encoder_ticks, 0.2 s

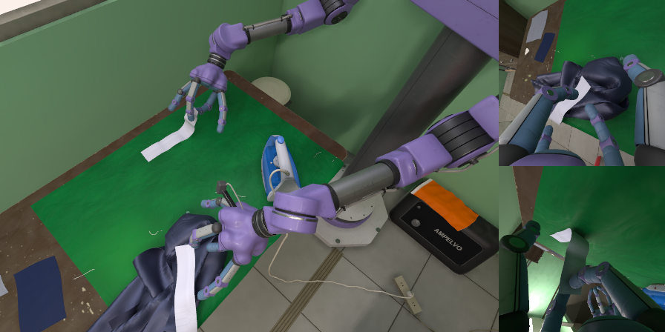R joints 8 22 77 81 -58 -119, 685 -324 79, 65 46 -60, -45 87 19, 195, tips 0 -110 179, -16 0 152, 0 109 179, -16 0 180. L joints 33 -7 57 29 -59 78, 833 104 122, 62 -29 -73, -43 -90 0, 195, tips 0 110 179, 23 0 179, 0 -110 179, -22 0 179. Camera 871 309 810, -30 -44 -85, -88 48 6
2137,2304,2924,2965,1391,690,195,0,-110,179,-16,0,152,0,109,179,-16,0,180,2427,1968,2696,2377,1373,2933,195,0,110,179,23,0,179,0,-110,179,-22,0,179

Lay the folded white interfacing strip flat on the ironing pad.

2111,2313,2933,2975,1392,672,195,0,-110,179,-17,0,151,0,109,179,-14,0,179,2427,1967,2696,2376,1373,2934,195,0,110,179,23,0,179,0,-110,179,-22,0,179
